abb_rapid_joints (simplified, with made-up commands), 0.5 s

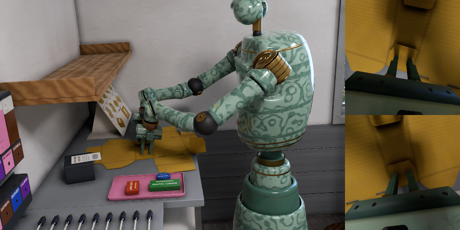R joints 60 15 -54 67 78 -97 -29, 595 -101 25, 18 17 -97, 97 11 20, 24. L joints 59 11 -59 73 73 -100 -1, 570 52 24, 23 -11 -97, -96 -17 -21, 23. Torso joints 335. Base. Camera 422 1560 648, 1 -96 -29, -100 1 -6
T_ROB_R: MoveAbsJ [59.8,14.9,-54.3,67.1,78.3,-97.0,-29.4], v10, fine, tool0;
T_ROB_R: g_MoveTo 23.7;
T_ROB_L: MoveAbsJ [58.6,11.1,-58.9,73.0,72.5,-99.9,-1.4], v10, fine, tool0;
T_ROB_L: g_MoveTo 23.4;
Set_torso [334.9];
Set_base [0.0,0.0,0.0];

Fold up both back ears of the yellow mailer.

T_ROB_R: MoveAbsJ [63.1,19.9,-53.6,72.0,84.4,-106.3,-25.2], v150, fine, tool0;
T_ROB_R: g_MoveTo 30.9;
T_ROB_L: MoveAbsJ [61.3,17.0,-57.8,81.6,81.5,-112.1,6.1], v150, fine, tool0;
T_ROB_L: g_MoveTo 26.7;
